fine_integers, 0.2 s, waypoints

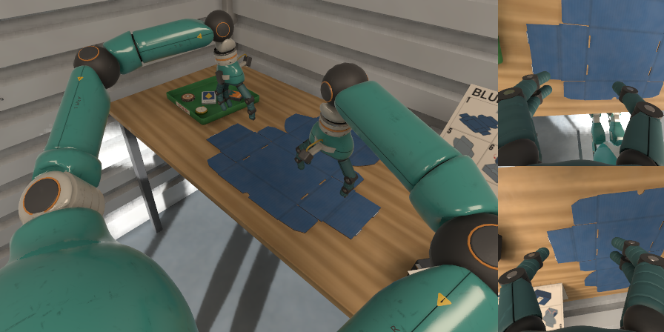R 552 5 968, 15 10 -98, 0 99 10, 94, tips 0 -58 146, 12 53 147, -12 53 147. L 604 354 960, 14 -11 -98, 3 -99 12, 93, tips 0 58 146, 12 -53 147, -12 -53 147. Base. Camera 96 -256 1424, 51 56 -65, 74 -67 0
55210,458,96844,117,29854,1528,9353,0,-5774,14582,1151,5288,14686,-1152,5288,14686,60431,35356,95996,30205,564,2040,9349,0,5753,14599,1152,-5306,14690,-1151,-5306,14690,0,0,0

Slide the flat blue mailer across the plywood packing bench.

60233,1385,94764,246,29091,2234,8464,0,-5074,14582,1151,4888,14686,-1152,4888,14686,65202,35706,93614,29642,678,2969,8563,0,5153,14599,1151,-4906,14690,-1151,-4906,14690,0,0,0
